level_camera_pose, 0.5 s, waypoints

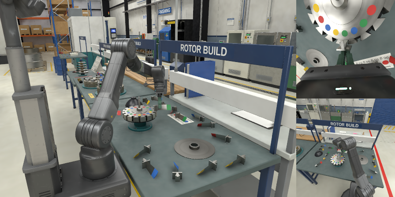R 63 460 1310, 1 97 -25, -1 25 97, 5. Base. Camera 593, -1 29 96, 100 3 0
R516615577501597475499525597005 B500500500

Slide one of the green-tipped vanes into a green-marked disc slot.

R516622577501597475499525597000
